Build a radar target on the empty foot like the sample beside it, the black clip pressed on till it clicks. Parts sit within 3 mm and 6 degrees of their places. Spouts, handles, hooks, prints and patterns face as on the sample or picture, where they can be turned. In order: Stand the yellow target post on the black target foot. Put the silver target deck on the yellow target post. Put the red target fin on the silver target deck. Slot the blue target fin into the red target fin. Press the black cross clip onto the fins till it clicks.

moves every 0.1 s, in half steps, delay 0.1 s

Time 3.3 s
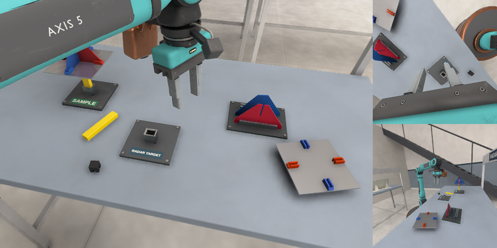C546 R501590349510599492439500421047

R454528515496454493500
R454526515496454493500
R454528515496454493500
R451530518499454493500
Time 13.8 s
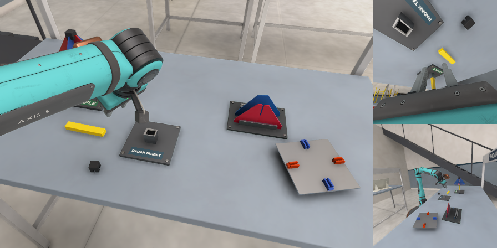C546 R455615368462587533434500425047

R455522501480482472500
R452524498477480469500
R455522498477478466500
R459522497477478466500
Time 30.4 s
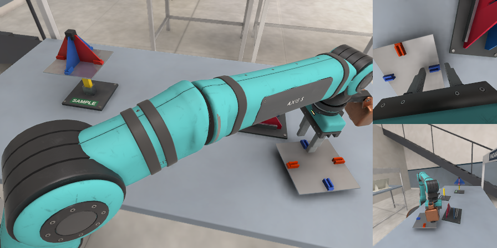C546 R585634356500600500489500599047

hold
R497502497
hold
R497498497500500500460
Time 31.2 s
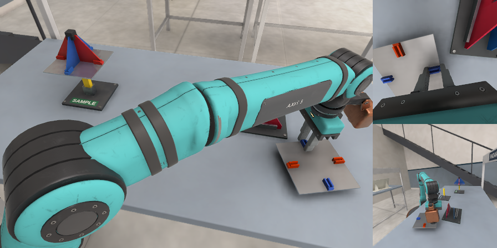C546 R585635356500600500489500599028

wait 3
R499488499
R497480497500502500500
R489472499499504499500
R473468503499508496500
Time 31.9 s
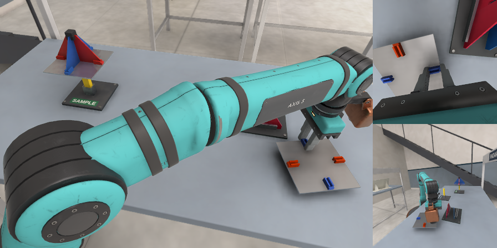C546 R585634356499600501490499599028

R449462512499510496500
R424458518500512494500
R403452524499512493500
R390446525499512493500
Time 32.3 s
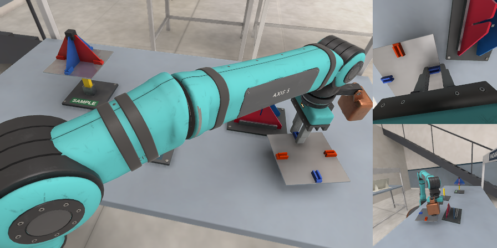C546 R574628359503600501496500600028

R383442526499512493500
R380442523500510494500
R380440523500510497500
R380438523499510499500
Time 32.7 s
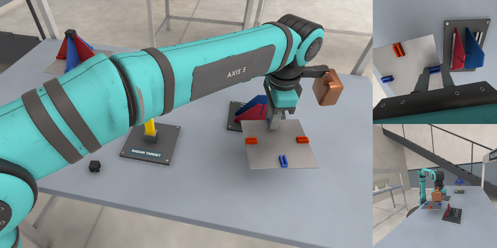C546 R554619364507600500503500600028

R380438523500510500500
R379438521499510501500
R377438520500508503500
R376438518500508503500
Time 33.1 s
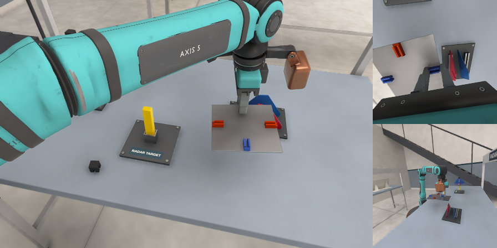C546 R534609368506600500509500600028

R375444520500506506500
R373448521500508506500
R370458524500506508500
R369464525501508507500
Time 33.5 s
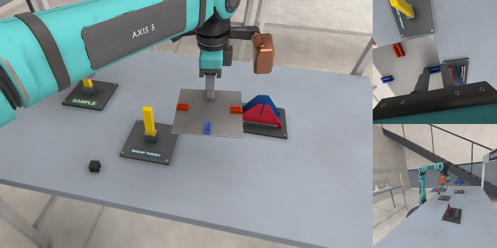C546 R513600372504600500514500599028

R367476527501506507500
R371484525501508507500
R384496525500506506500
R403502521498506504500
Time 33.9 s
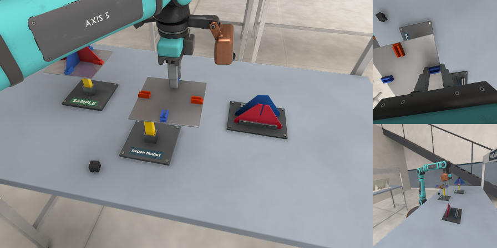C546 R491598377500600500518499598028

R430506518500504503500
R454506512500504503500
R477504505
R490500501500502500500
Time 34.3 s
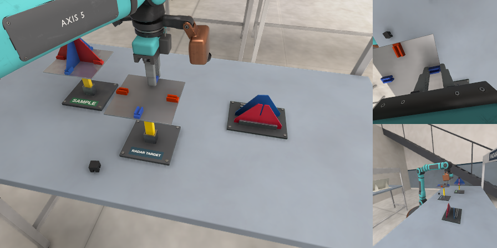C546 R481599380499600501521500598028

hold
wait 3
R499496496
hold
hold
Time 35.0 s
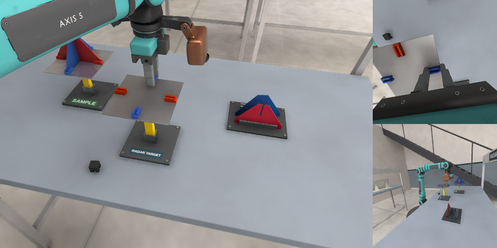C546 R481600380500600501521499598028

R497498497499500501500
R499502499
R499506499497500503500
R499510499
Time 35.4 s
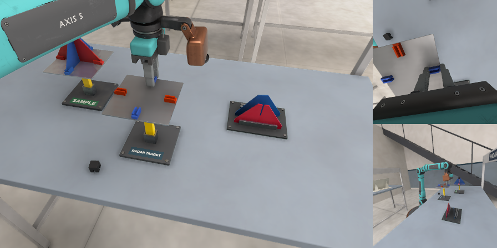C546 R481600380499600500521500598028

R497510497499500501500
R497510497
R499510496
R499510496
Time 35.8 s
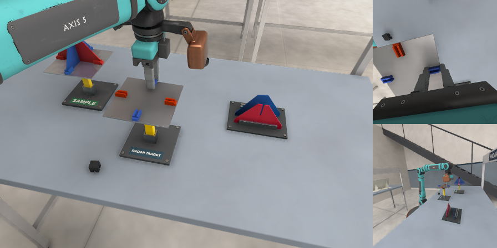C546 R481603380498600500521500598028

R499510496
R497510497
R497510497
R499512499
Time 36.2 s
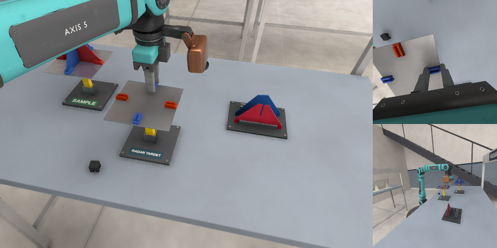C546 R481605380498600500521500598028

R499510499
R499510499
R499508496
R499506496
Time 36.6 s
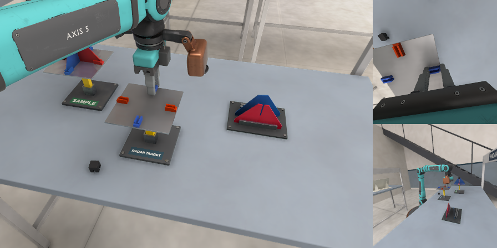C546 R481608380498600500521500598028

hold
hold
R499498499500500500514
hold
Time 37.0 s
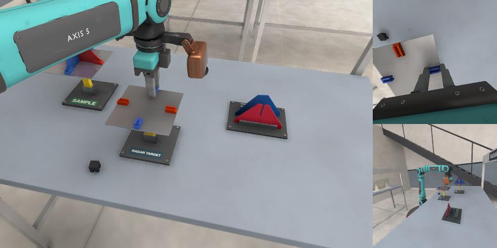C546 R481608380498600500521501598028

hold
hold
hold
R497490497
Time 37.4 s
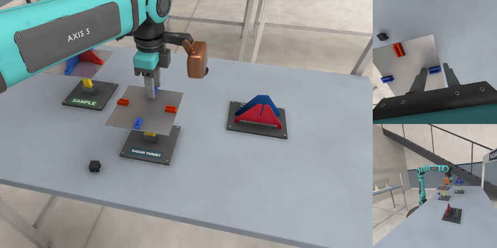C546 R481608380498600500521501598042

R499480499
R503468497
R513460499501500499500
R538458497
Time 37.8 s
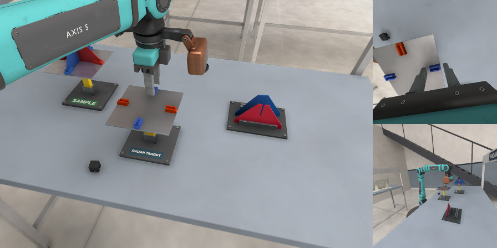C546 R482604380498600500521500598042

R568462497501500499494
R598474497500500500500
R616490497
R625506497500500503500
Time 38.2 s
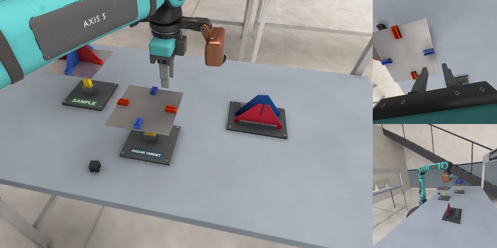C546 R496600380498600500521500598036

R628518494
R629524496
R629530496
R628532497
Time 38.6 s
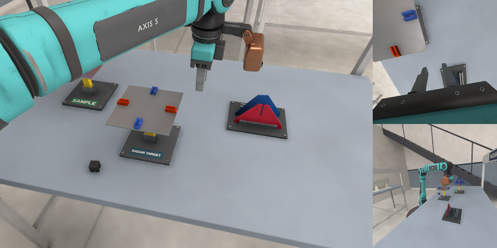C546 R518604380497600500521500598036

R626536496500500497500
R625538497
R625538497
R618538498499500496500
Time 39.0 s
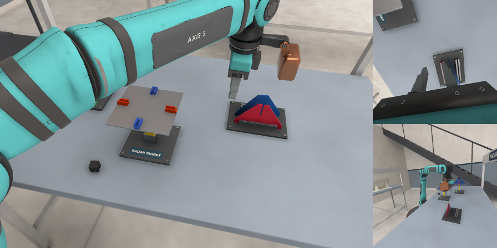C546 R540610379498600500521500598036

R608538499
R585530498499498496500
R561522498
R534512499
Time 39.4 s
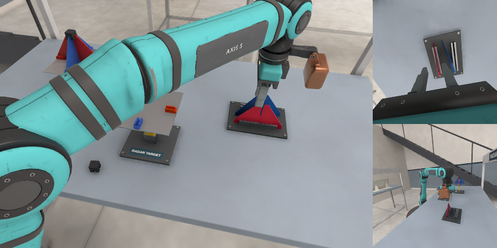C546 R556616379499600499520501598036

R514504498
hold
hold
hold
R499500499501500499487
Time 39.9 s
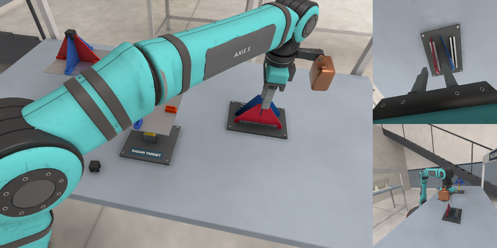C546 R558617379500600499520501598036

R499508499
R497520500
R497528500
R497532500
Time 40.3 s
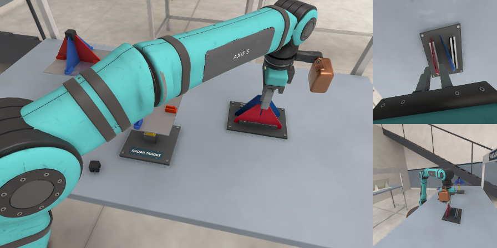C546 R558620380500600500520500598023

R499530499
R499526496
R500516497
R497510497
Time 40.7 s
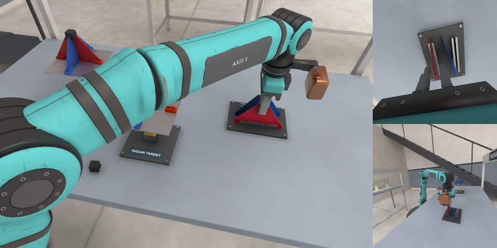C546 R558626380500600500520500598023

hold
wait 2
R500496497500500500478
hold
hold
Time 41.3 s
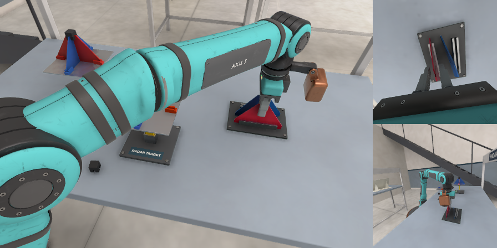C546 R558626380500600500520500598023

hold
hold
hold
hold
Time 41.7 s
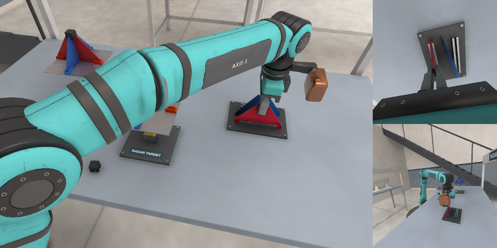C546 R558626380500600500520500598003

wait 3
R499486499
R499476499
R497458497
R492442497
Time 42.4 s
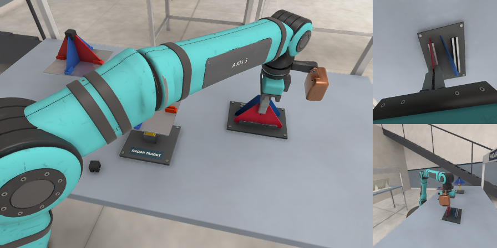C546 R558624380500600500520500598003

R476424495
R455410489
R429404484
R409404477
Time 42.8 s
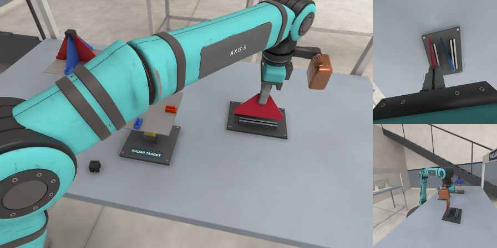C546 R554612379500600500520500598003

R394410475
R387416474500502500500
R381424471
R378430468
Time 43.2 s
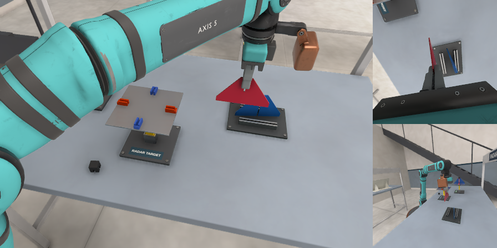C546 R536598375500600500521500598003

R374438466
R371448466
R368460469
R364472470
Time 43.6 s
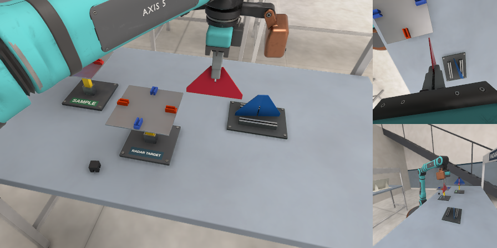C546 R515588370501600500521500598003

R363486471
R364496473
R376506477
R395512483
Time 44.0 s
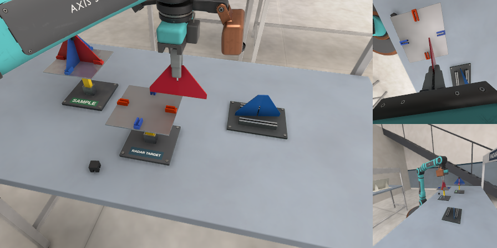C546 R492586366501600500521500598003

R424514488
R452510492
R476506495
R489500497
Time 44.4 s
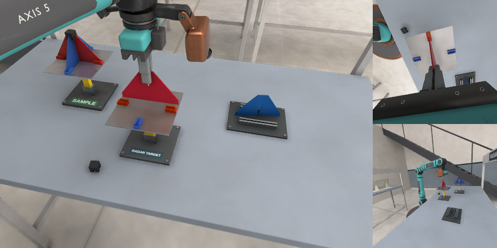C546 R480588364500600500521500598003

R494498497
hold
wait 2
R496500498
R492502500501500501500
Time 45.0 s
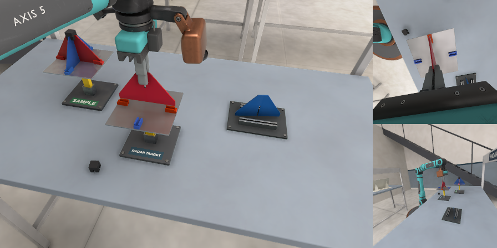C546 R479589364500600500521500598003

R490506501
R492508500
R496510498
R497512497
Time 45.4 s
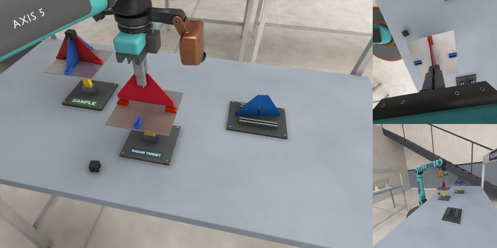C546 R477590365499600500521500598003

R499512499
R499512499
R499512499
R499510496
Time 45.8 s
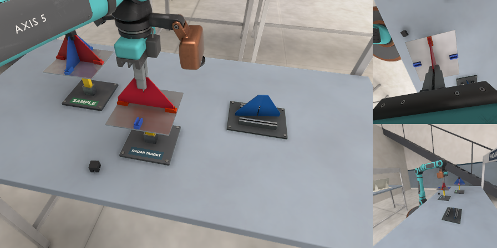C546 R477593365499600500521500598003

R499496499
R499496499
hold
hold
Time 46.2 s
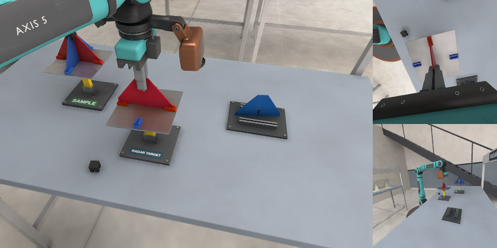C546 R477593365499600500521500598003

hold
hold
R499490496
R499482496
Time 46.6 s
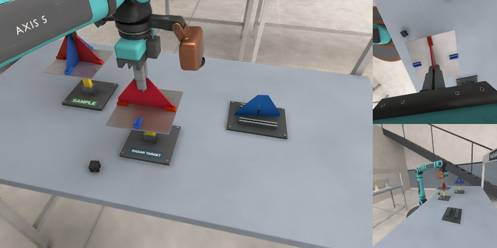C546 R477593365499600500521500598003

R499474496
R499474499
R499482499
hold
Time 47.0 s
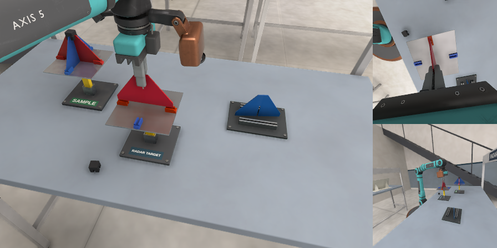C546 R477589365499600500521500598003

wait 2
R500498497
R502502496501500499500
R504506496
R502510496
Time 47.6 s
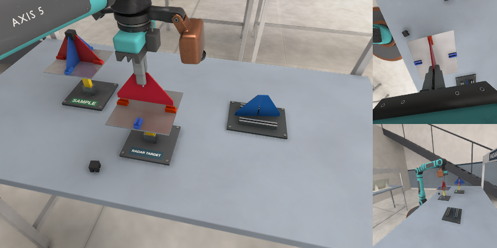C546 R478589365500600501521500598003

R500510497
R499512499
R499512499
R497512497
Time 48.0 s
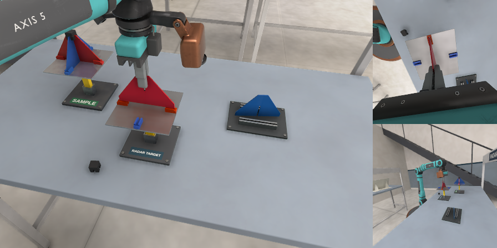C546 R478592364500600501521499598003

R497510497
R499506496
hold
hold
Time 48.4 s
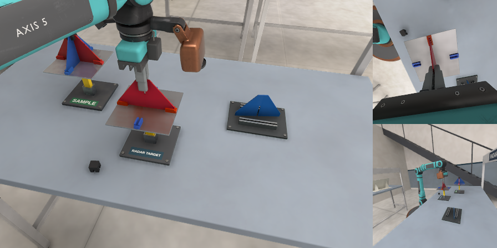C546 R478594364500600501521499598003

R499498499
hold
R499498499500500500514
hold
hold
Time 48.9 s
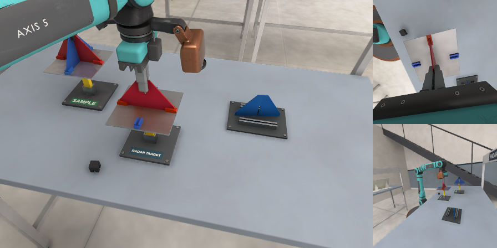C546 R478594364500600501521499598017

hold
R497496497
R497486497
R497472497500500500506
